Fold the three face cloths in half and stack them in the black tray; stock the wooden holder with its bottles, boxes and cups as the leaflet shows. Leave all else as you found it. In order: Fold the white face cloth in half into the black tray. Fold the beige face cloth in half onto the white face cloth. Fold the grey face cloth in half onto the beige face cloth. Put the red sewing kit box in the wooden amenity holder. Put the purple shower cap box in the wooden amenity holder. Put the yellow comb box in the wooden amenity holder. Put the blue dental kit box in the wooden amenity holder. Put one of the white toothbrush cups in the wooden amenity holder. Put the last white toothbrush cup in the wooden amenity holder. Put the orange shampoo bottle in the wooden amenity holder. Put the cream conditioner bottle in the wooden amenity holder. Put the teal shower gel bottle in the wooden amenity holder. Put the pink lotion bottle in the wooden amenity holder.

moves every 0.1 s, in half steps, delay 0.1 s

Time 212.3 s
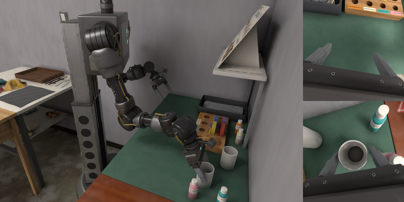C528 R557657390546587480461500408078e477629452 L528641539555575464445500416110e436633584

hold
R499498502500500500495
hold
hold
R500500500500500500495
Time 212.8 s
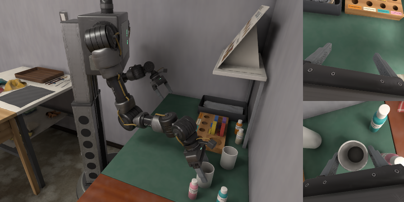C528 R557657391546587480461500408073e477630452 L528641539555575464445500416110e436633584

hold
R500500500500500500495
hold
R500500500500500500495
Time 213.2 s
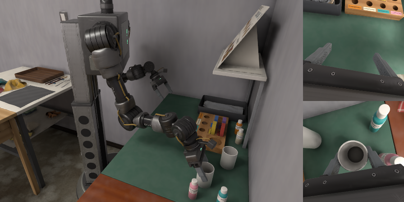C528 R557657391546587480461500408062e477630452 L528641539555575464445500416110e436633584

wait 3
R500500500500500500495
hold
hold
R500482507
R500468514
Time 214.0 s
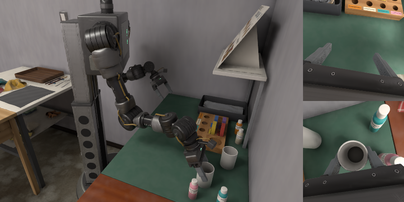C528 R557656391546587480460500408061e477630452 L528641539555575464445500416110e436633584

R498462520
R497470525
R500476534
R500482542
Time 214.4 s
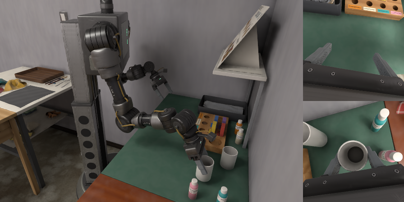C528 R557649396546587480460500408061e473631448 L528641539555575464445500416110e436633584

R499486553
R501486562
R502488567
R502490570
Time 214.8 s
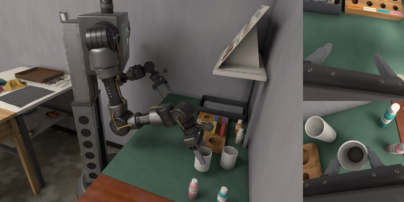C528 R557647407546587480460499408061e466631441 L528641539555575464445500416110e436633584

R506494572
R509496575503498500500
R510498573
R511498571501496498500
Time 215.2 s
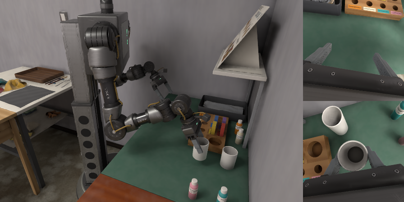C528 R558646423546587481461500408061e463630432 L528641539555575464445500416110e436633584

R511498571500496500500
R513498572
R514498574502496501500
R517498573
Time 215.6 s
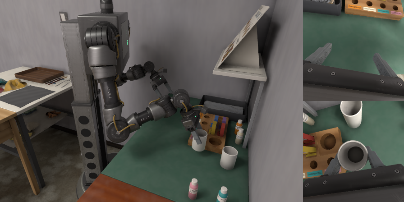C528 R561646438546587481463500407061e468627425 L528641539555575464445500416110e436633584

R519498577500496500500
R522498574500496500500
R524498573501496498500
R526498572501496498500
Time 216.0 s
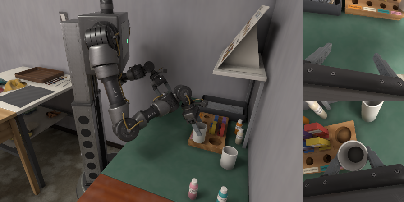C528 R565646453546587482465500406061e477625425 L528641539555575464445500416110e436633584

R527498573
R530498572502498501500
R533498575502498501500
R533498575
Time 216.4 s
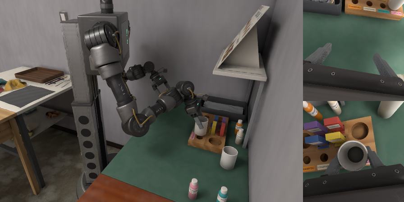C528 R571646468547587483466500406061e488622431 L528641539555575464445500416110e436633585

R532498576500496500500
R530498575
R532498573
R531498571501498498500
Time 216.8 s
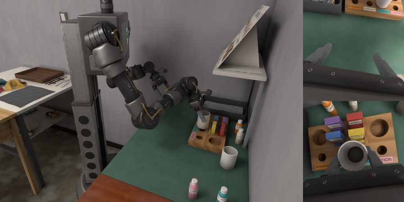C528 R578646483547587484467500405061e498619441 L528641539555575464445500416110e436633585

R528498568
R527498566500498500500
R538498564500498500500
R547500558
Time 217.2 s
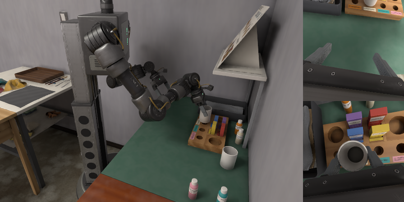C528 R584646497547587484469500405061e505615452 L528641539555575464445500416110e436633585

R557502545
R561504528
R559504510
R556504493
